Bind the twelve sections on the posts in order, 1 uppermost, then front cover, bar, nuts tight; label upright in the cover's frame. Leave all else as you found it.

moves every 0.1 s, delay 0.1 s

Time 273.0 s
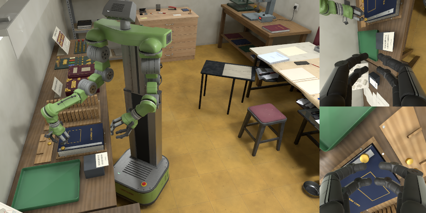C536 R340784544502600505405500530027t518479631i518522631m482513627r482488627e379723607 L437735508427567487566575512020t518518647i518482646m482482646r482518647e485734581

R477500510500447500500t501499500i500501500m500506502
R478500510500446501500i500499500m500503501r500497501
R479498509500447501500
R481499509500447501500
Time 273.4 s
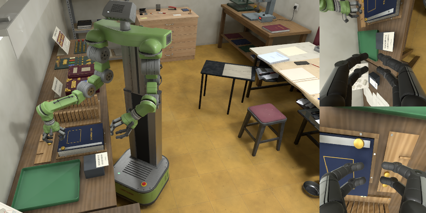C536 R330784548498600504410500456035t518475631i518526631m482524630r482476630e376727608 L437735507427567487566574512020t518518647i518482646m482482646r482518647e485734581

R481499508500447500500
R482500507500447500500
R483500506500447501500
R484500505500447501500
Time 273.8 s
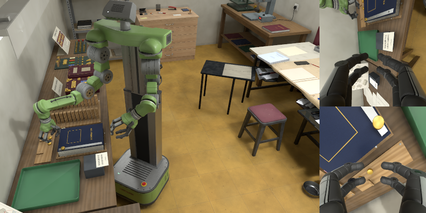C536 R321784551496600501474500403034t519475631i518525631m482525630r482476630e373731609 L437735508427567487566575512020t518518647i518482646m482482646r482518647e485734581

R485499504500447500500
R486500505500447500500
R487505505500447501500
R488511506500448501500
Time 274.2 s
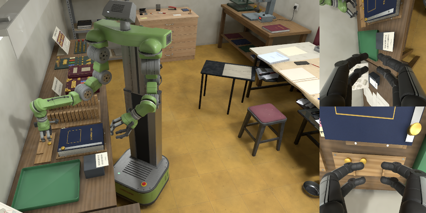C536 R315784552496600498539500408034t519475631i518525631m482525630r482476630e370733609 L437735508427567487566575512020t518518647i518482646m482482646r482518647e485734581

R490515506500452500500
R492517506500457500500
R495516504500466501500
R497512504500476501500
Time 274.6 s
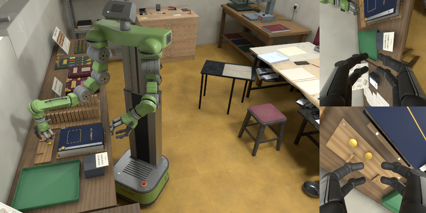C536 R311790554498600496589499454034t519475631i518525631m482525630r482476630e367737610 L437735508427567487566574512020t518518647i518482646m482482646r482518647e485734581

R499506503499487500500
hold
hold
hold
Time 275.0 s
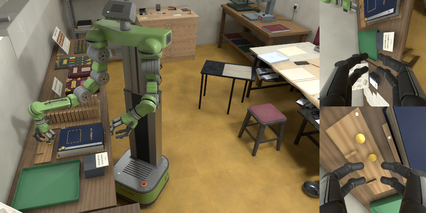C536 R310794555499600494597499476034t519475631i518525631m482525630r482476630e367739611 L437735508427567487566574512020t518518647i518482646m482482646r482518647e485734581

hold
hold
R500509501501500501500
R500518501
R501522501
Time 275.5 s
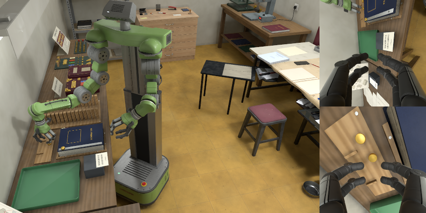C536 R310796555499600495597500476034t519475631i518525631m482525630r482476630e367739610 L437735508427567487566574512020t518518647i518482646m482482646r482518647e485734581

R501520500
R501518501
R501515501
R501509501
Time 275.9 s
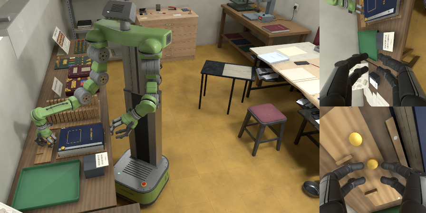C536 R310805555499600496597500476034t519475631i518525631m482525630r482476630e367741610 L437735508427567487566574512020t518518647i518482646m482482646r482518647e485734581

hold
R501501501
hold
Rt500503500i500498501m500497500r500502500
Rt500509500i500492500m500492500r500508500
Rt500511500i500489500m500489500r500511500
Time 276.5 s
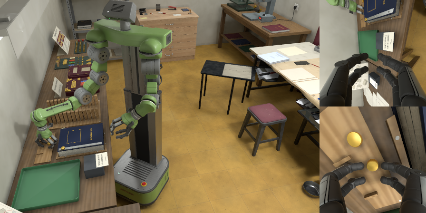C536 R310806555498600495597501476033t519476630i518525630m482524630r482476630e367742610 L437735508427567487566575512020t518518647i518482646m482482646r482518647e485734581

Rt500501499i500498499m500498499r500502499
Rt500500499i500497498m500497498r500503498
Rt500502498i500494497m500497497r500503497
R500499501i500495498
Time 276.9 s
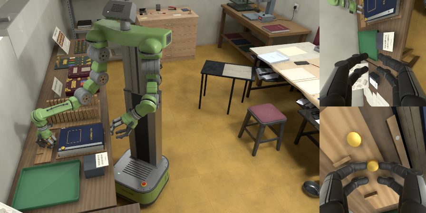C536 R310806555498600495597500476022t519481630i518519629m482517629r482483629e367742610 L437735508427567487566575512020t518518647i518482646m482482646r482518647e485734581

R501492501t500505499i500493498m500495498r500505498
R502484501499499500500t500506498i500493498m500496499r500504499
R507473499499495500500r500504499
R514465498500489500500t500506498i500492498m500497500r500503500
